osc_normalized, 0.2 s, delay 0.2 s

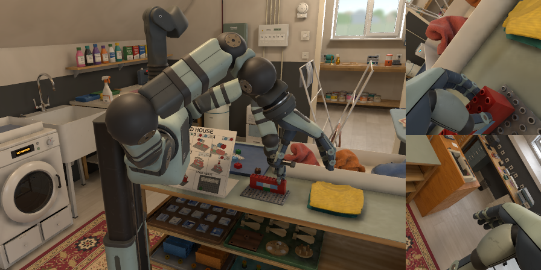R 435 -357 441, 0 0 -100, 100 0 0, 81, tips 13 -10 103, 18 89 104, 3 90 105, -11 90 102. L 486 320 64, 2 -2 -100, -35 -94 1, 26, tips 12 -20 104, 19 -58 105, 6 -58 104, -8 -36 46. Base. Camera 311 -975 701, -12 94 -31, 99 12 -2

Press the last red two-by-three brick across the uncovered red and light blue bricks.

[0.000, 0.000, 0.000, 0.000, 0.000, 0.000, -1.00, 0.000, 0.000, 0.000, 0.000, 0.000, 0.000, 0.000, 0.000, 0.000, 0.000, 0.000, 0.000, 0.004, -0.003, 0.007, 0.000, 0.000, 0.000, 0.32, -0.006, 0.057, 0.013, 0.000, -0.032, 0.006, -0.002, -0.032, 0.007, 0.000, 0.000, 0.000, 0.000, 0.000, 0.000]
